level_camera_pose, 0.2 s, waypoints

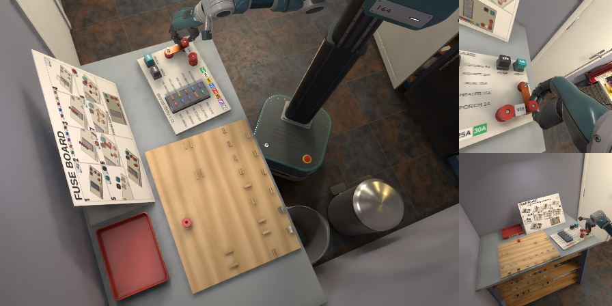R -64 987 708, 0 100 0, -98 0 18, 15, tips 5 33 122, 24 63 124, 6 63 124, -10 43 56, -22 42 51. Base. Camera 1045, 8 95 31, 100 -8 0
R484747427500600500402500518015t500500500i500500500m500500500r500500500l500500500 B500500500

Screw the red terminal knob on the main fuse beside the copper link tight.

R484747427500600500402500519001t521535482i496484493m500483492r500500501
